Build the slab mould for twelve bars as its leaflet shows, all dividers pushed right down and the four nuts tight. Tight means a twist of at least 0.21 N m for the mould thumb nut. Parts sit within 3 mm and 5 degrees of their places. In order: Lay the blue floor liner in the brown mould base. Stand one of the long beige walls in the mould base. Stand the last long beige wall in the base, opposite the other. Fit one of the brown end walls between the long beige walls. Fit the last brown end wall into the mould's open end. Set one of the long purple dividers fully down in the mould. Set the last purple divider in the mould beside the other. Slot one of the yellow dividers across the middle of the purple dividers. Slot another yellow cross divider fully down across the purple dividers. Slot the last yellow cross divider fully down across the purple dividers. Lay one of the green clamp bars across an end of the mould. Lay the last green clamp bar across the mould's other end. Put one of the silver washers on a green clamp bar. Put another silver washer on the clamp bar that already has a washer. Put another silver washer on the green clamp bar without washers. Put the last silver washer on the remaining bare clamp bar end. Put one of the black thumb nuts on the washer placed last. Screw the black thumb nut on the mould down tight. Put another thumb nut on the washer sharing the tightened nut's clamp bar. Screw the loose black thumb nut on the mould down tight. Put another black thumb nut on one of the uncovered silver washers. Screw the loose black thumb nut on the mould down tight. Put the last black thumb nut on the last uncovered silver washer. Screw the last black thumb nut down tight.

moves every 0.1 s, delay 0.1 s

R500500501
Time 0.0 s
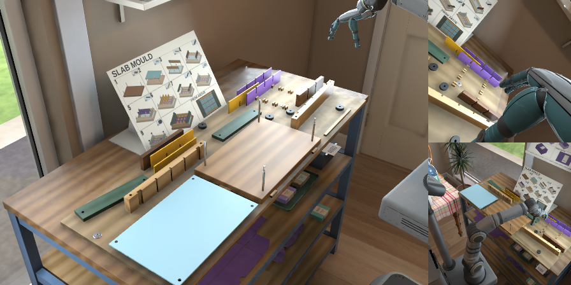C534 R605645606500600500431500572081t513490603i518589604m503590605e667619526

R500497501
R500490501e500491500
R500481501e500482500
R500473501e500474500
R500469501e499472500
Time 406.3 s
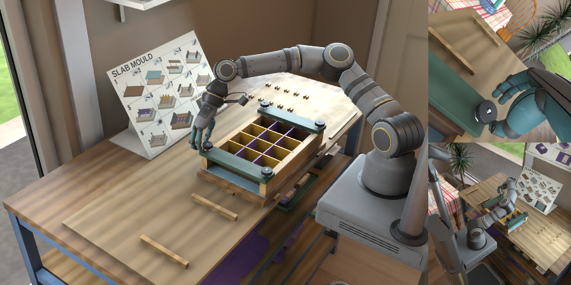C534 R494691526499600500436500423034t504515604i520563605m505562605e587641554

Rt508495501
Rt505503500
Rt502506499
R500501501
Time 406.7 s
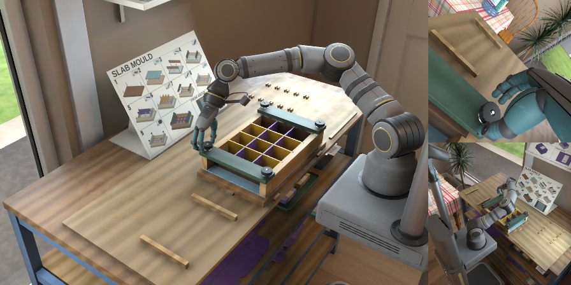C534 R495691526500600500436500423039t513511605i520563605m505562605e587641554

R502501498
R504501491t500503500
R504500484t500504500
R500499480t501505500
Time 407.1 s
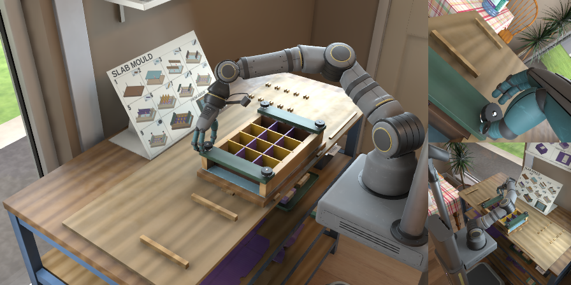C534 R496691524500600500436500423039t511511605i520563605m505562605e588640554

R492500481t502507500
R484500486t501509499
R480500494t499511499
R479500504t496510499
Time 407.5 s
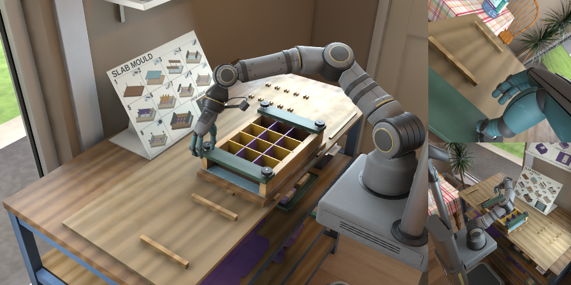C534 R492691519500600500436500423035t519515605i520563605m505562605e584640551

R483500514501500501500t493507499
R490501520t492502499
R500501522t494498500
R509500519t496496500
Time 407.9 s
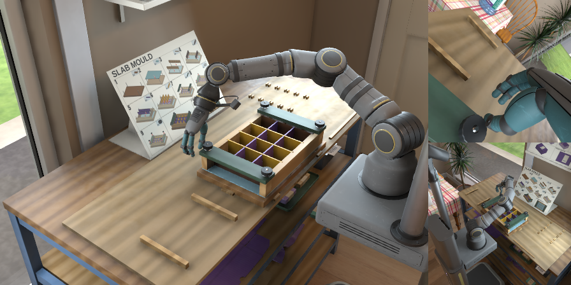C534 R488691524500600500436500423027t511523603i520563605m505562605e581643550

R515499513t500494501
R519499505t503494501e518496512
R520499497t504494501
R517499488t505495501
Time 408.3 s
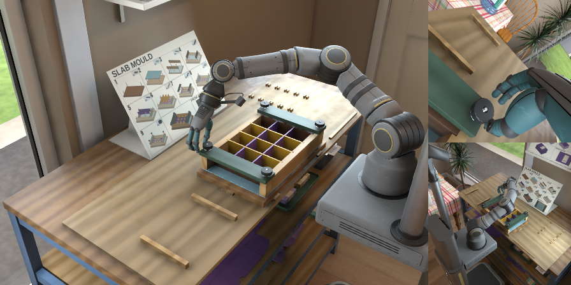C534 R493691527499600501436500423033t508517604i520563605m505562605e586641554

R511499482t507497501
R502499478t508500501
R492500481t507504500
R485500485t504507500
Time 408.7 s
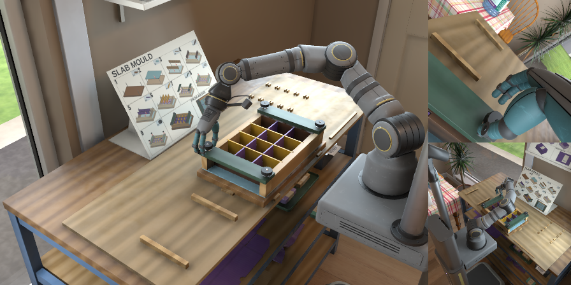C534 R496691522499600501436500423041t514509605i520563605m505562605e588640554

R480500494t501509499
R479500503t497510499
R482500513t495508499
R489501520t494504500
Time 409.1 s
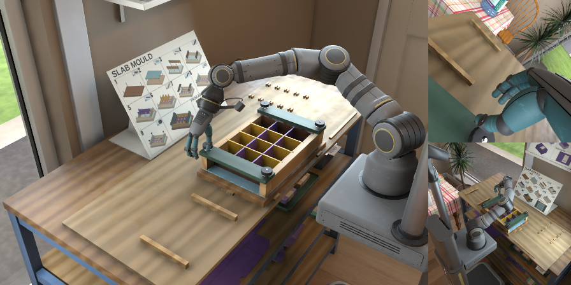C534 R489691520500600500436500423029t521520604i520563605m505562605e582642550

R499501523t492499500
R508501521t491495501
R516501516t491491501
R521501507t495488502
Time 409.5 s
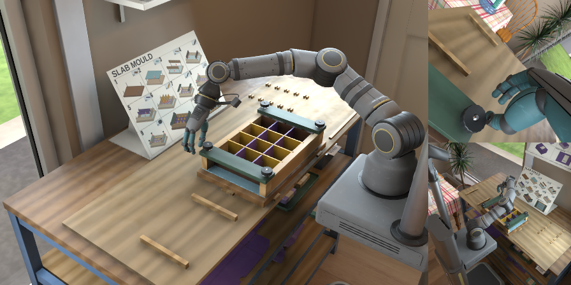C534 R490691526499600501436500423025t510525603i520563605m505562605e583643552

R520500502t498488501
R516499502t502490501
R511498503t505493501
Rt505499501
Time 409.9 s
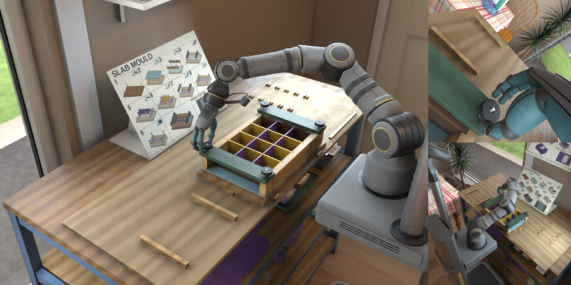C534 R495691527499600501436500423036t508513604i520563605m505562605e588641554

Rt504503500
hold
hold
hold
Rt500503500i500497500m500497500
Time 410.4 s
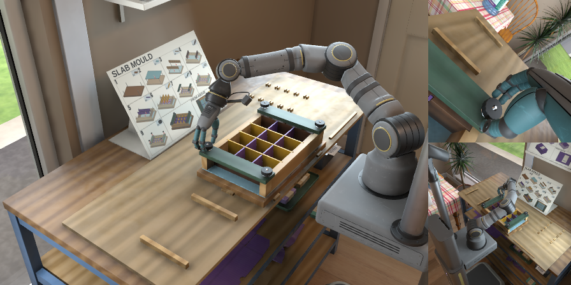C534 R496691528500600500436500423034t512515604i520563605m505562605e589640555

Rt500505500i500494500m500495500
hold
Rt500504500i500494500m500495500
Rt500501500i500494500m500495500
Rt500499500i499499500m500495500
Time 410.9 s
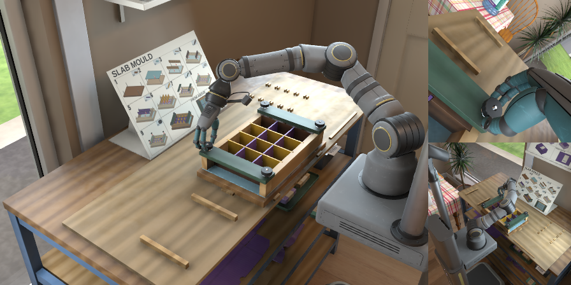C534 R496691528500600500436500423025t513519604i521557606m505557605e589640555

Rt501507499i499496499m500497499
Rt502522493i498490496m500492496
Rt504534486i498483494m500486493
Rt504536484i497481493m499484492
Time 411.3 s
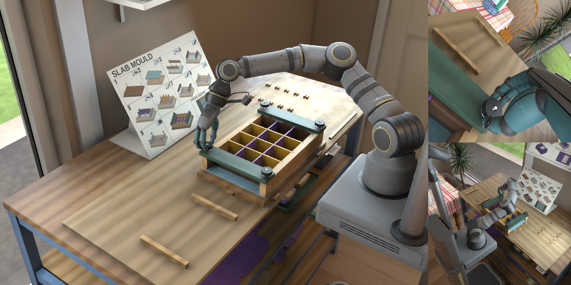C534 R496691528500600501436500423021t512521604i521555605m505555605e589640555

Rt505535484i497480493m499483492
Rt505528489i497483494m499486494
Rt505525491i497485495m500488495
hold
hold
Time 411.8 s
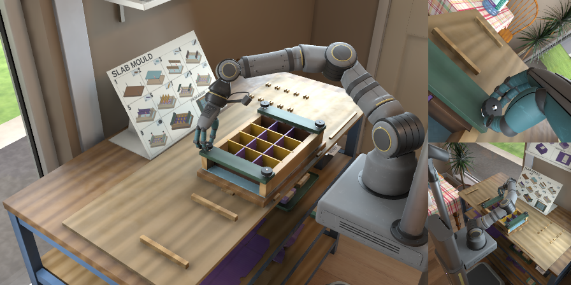C534 R496691528500600500436500423021t511522604i520555605m505555605e589640555

Rt505529488i498484494m500487494
Rt506532486i498482493m500485493
Rt506535484i497480492m500484492
R501499500t505529488i497484494m500487494
Rt505525491i497486495m499489495
hold
Rt505527490i497485495m499488495
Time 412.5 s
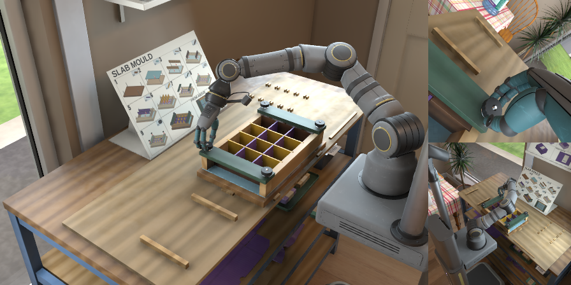C534 R496691528500600500436500423020t512522604i520555605m505555605e589640555

hold
Rt505530488i498482494m500486494
Rt507530488
hold
hold
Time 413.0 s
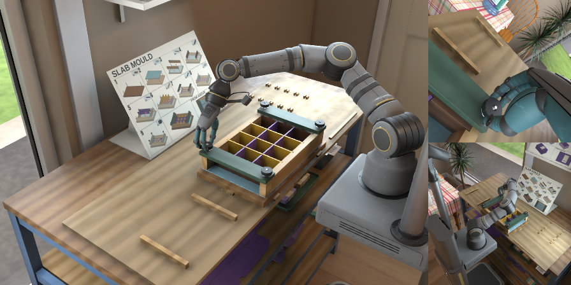C534 R496691528499600500436500423020t513522604i522555606m505554605e589640555

hold
hold
Rm500487494
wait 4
R502499499500517500500
R501499499500535500500
R502499498500549500500
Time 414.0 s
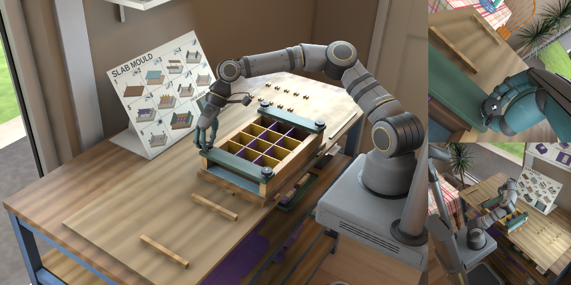C534 R496691528500600501425500434020t513522604i522555606m506554605e591636554

R501500498500553500500
R501501497499554500500
R501501498499555500500e501453433
R500500498500555501500
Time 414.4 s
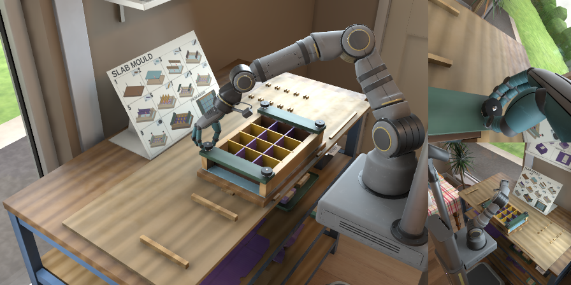C534 R496691528501600501401501489020t510522604i522554605m506555605e595618537

R500500499500552501500
R499499499500537502500
R499499499500521502500
hold
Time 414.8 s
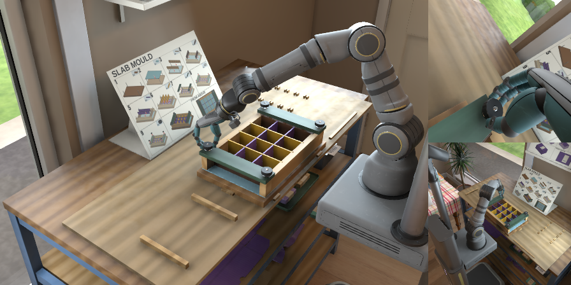C534 R496691528500600500406500535020t507522604i522553605m506555605e593612521

hold
hold
hold
R500500500500520499500
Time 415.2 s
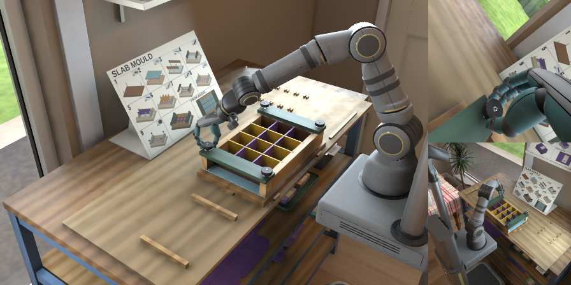C534 R496691528499600501407499537020t507522604i522553605m506555605e593612520

R500500501499539500500
R500500501500555500500
R500499501500557501500e473513485
R501499502501542501500
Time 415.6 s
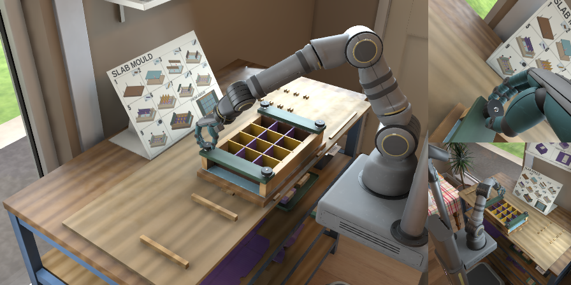C534 R496691527500600499435500576019t508522604i522551605m506557605e587614514

R502499503501524500500t513529488
R502499502501509500500t516529489i496487495
Rt519529488
R502500502
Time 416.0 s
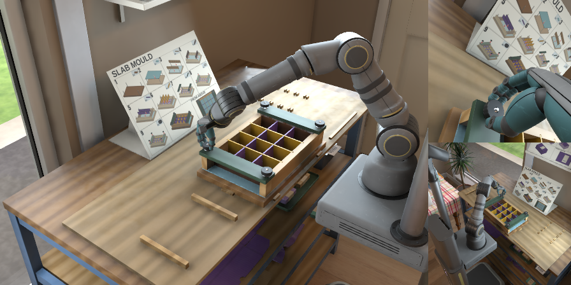C534 R495691527499600500452499588020t511522604i522551605m507557605e584616514

Rt515529488
R501500502500510500500
R501500502500527500500
R500500502500533500500
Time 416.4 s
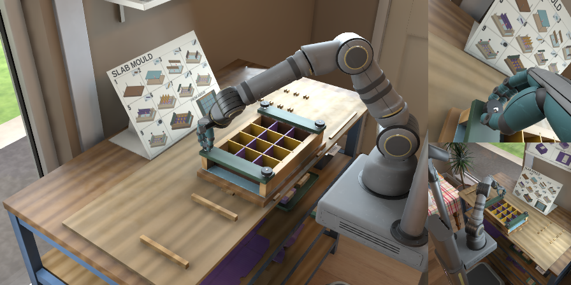C534 R496691528499600501460499592020t516522605i522552605m506556605e582617513

R501500502500526500500
hold
Rt492514493i498492497
Rt493509495
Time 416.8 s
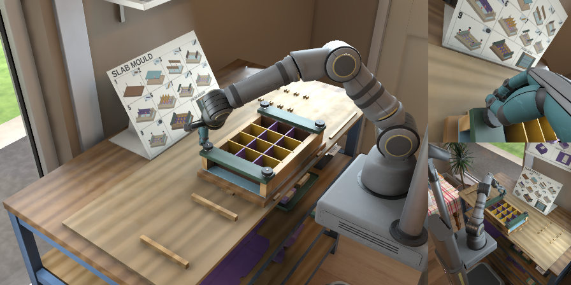C534 R495691529499600501482499598000t526543597i520546604m506551604e577621512

Rt495508495i498492496
R504499498500503500500t496508495
R503499498499517500500
R503498498499531500500
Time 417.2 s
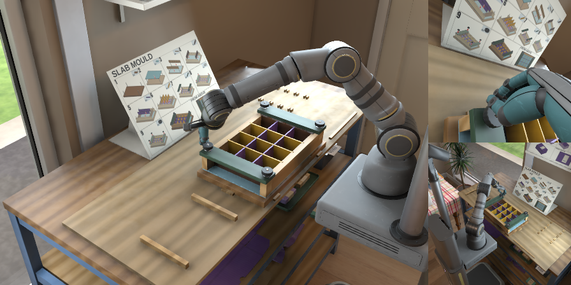C534 R495691529499600501484499599000t525543597i519547603m506551604e577621512

R503498498499530499500i499492497
Ri499492497
R503499496500507500500
hold
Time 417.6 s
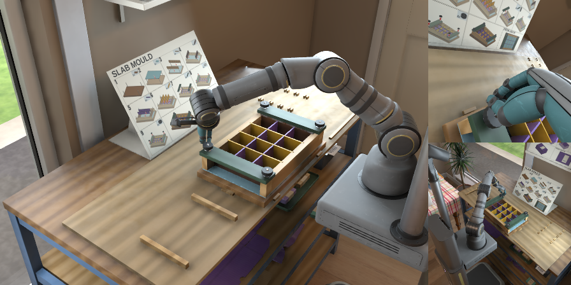C534 R495691529500600500513500599000t525543597i520547604m506551604e571627510

hold
hold
Rt492478508i500510502m500507502
Rt491473508i501516502m499514502
Rt489470507i501518502m499517502
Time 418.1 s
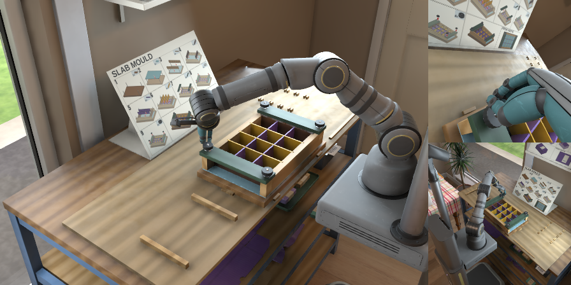C534 R495691529499600501514499599000t525543597i520547604m506552604e571627510

R502501497t486469505i500511500m500510500
Rt484468504i499504500m500502500
Rt482467503m500498500
Rt480466501
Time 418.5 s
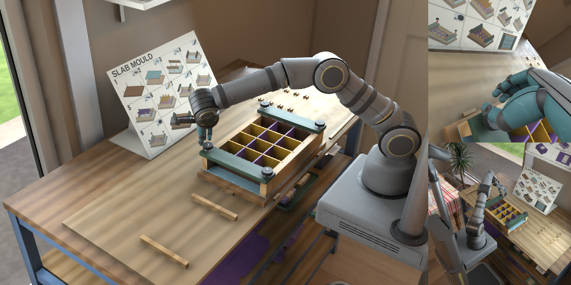C534 R494690530499600501515499599023t524529601i520564605m505566605e571627510

Rt482475497
Rt500503500
Rt506514502
R501500501t509517502
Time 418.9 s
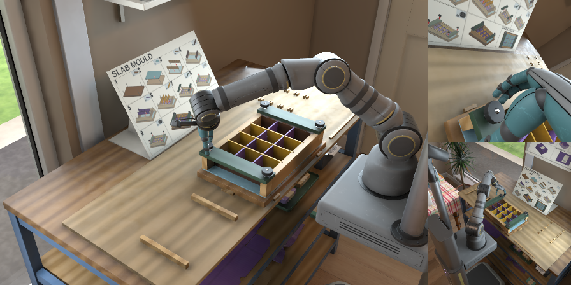C534 R495691528499600501514500599050t506501603i520564606m505564606e571627510

R503500501
R503500501500490500500
R502499501500474500500
R501498501500459500500
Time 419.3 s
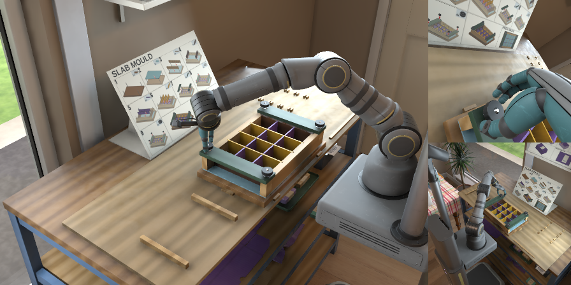C534 R496691528499600501509499600037t513515605i520564606m505564606e573624511

R501499500500450500500
R501499500500448500500
R501499500500447500500
R501499501500456500500
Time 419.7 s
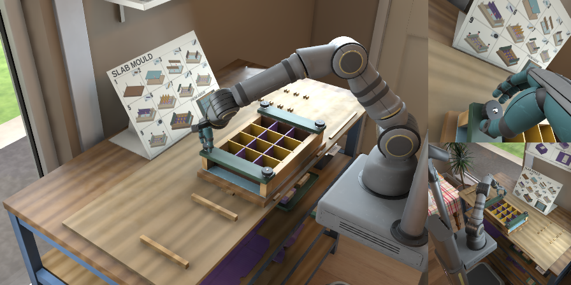C534 R496691528500600500461499592037t513515605i520564606m505564606e582617513

R501499501500473500500
hold
hold
hold
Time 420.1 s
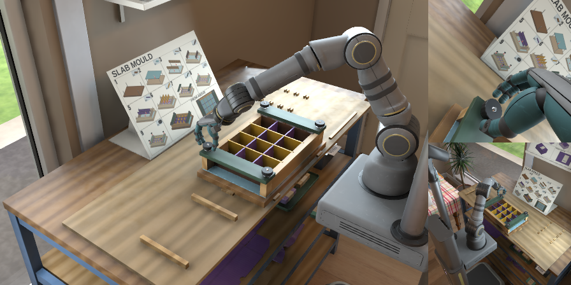C534 R496691528500600501429499570037t513515605i520564606m505564606e589613515

hold
Rt500504500i500494500m500494500
hold
Rt500504500i500494500m500494500
Rt500499500i500494500m500494500
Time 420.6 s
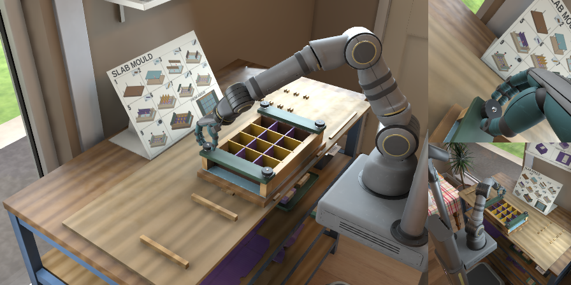C534 R496691528500600501429499571029t513517605i520558606m505559606e589613515

Ri500494500m500494500
Ri500494500m500494500
Rm500494500
Rt500507499i500496499m500496499
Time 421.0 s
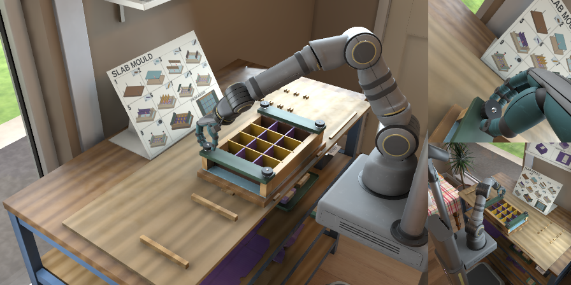C534 R496691528500600501429499571024t513516605i520553606m505552606e589613515

Rt502522495i499489496m500491495
Rt503534488i497483493m499485491
Rt504537485i497481492m499483490
Rt505537484i496480491m499482490
Rm501482491
Ri497479491
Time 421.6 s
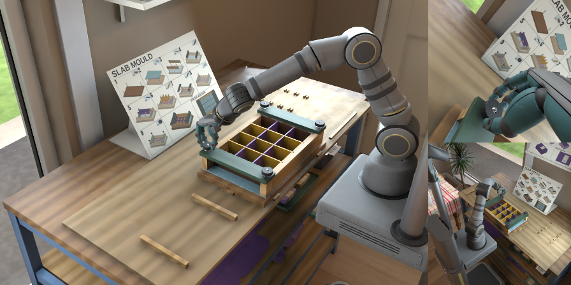C534 R496691528500600501429499571020t510519604i517553605m505552605e589613515

R501499500
hold
Rt509537484
hold
Rt510537484
hold
R501499500500500500500m497483491
hold
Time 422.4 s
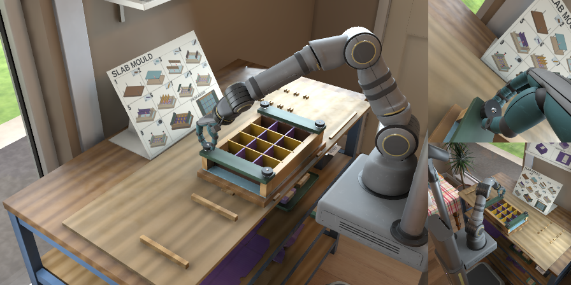C534 R496691528500600501429499570021t512518605i516553605m507551605e589613515

hold
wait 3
R501499500500520500500e489506499
R500500500500539500500
R500500500500555500500
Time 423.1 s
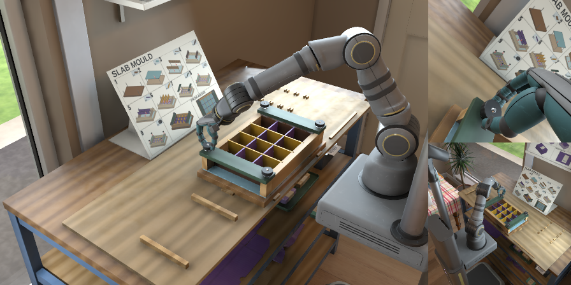C534 R496691528500600500441500581021t509518604i516552605m507552605e586615515

R500500500500557501500
R501499499500542500500
R503499500500524500500
hold
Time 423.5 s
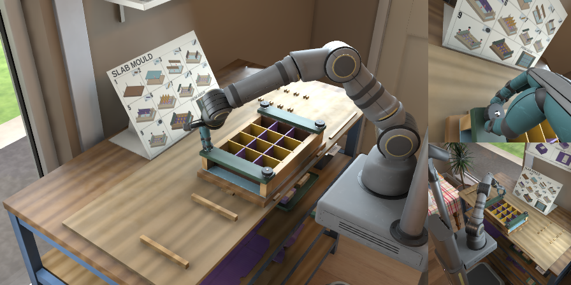C534 R495691528499600500486500599020t506518604i516550605m508552605e577621512

Rt516537485
R504499499t519537485
Rt520537485
Rt511520495i500490496m498490496
Rt498500500i500499500m500499500
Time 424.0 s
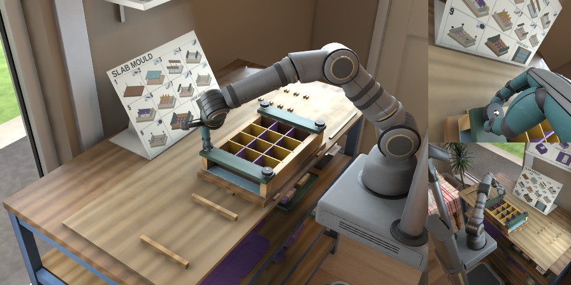C534 R495691528499600500490500599021t508517604i516550605m508552605e576622512

Rt498499500i500501500m500501500
Rt499498500i499501500m500501500
Rt500498499i499501499m500501499
Rt500497499i499502499m500501499
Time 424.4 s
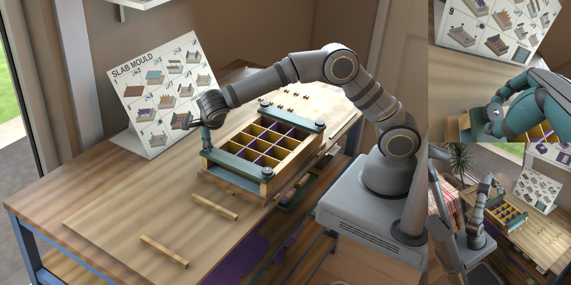C534 R495691528499600500490500600026t506516604i517553606m508556606e576622512

Rt503495500i500509500m500507500
Rt505492500i501514500m500512499
Rt505489501i502518501m500516500
Rt504491501i502516500m500513500
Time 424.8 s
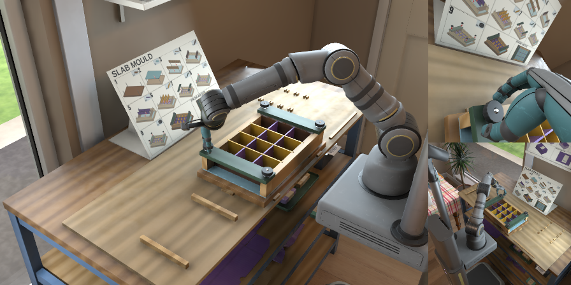C534 R496691528499600500491500600046t510508604i518565606m508568605e576622511

Ri502510500m499508500
Rt502498500
Rm498501500
hold
hold
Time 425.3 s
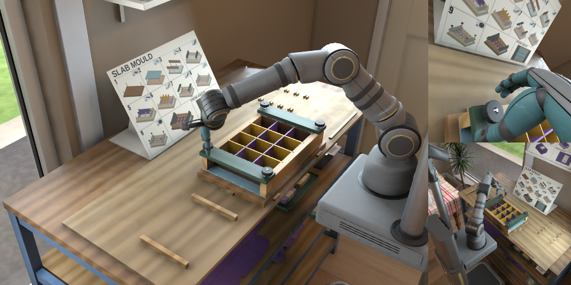C534 R496691528499600500491500600060t513503605i520575606m506576605e576622512

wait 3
R500497501
R500493501
R500484501
R501474501
R503465500
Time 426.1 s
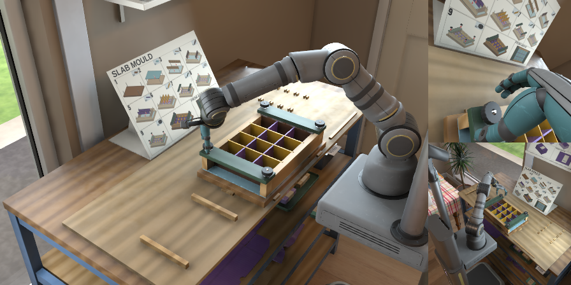C534 R495688528500600500491500600060t513503605i520575606m506576605e577621511

R507459500
R516459498
R527463495
R539470492
